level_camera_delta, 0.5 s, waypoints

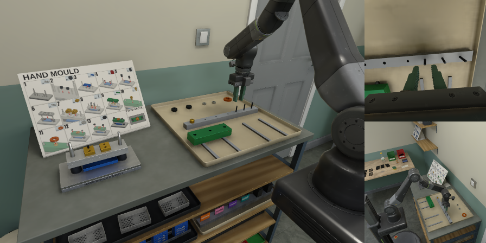R 278 400 972, 0 100 0, 88 0 47, 26. Base. Camera 499, 1 48 88, 100 -3 0

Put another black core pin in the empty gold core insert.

R499534499501501500501 B500500500
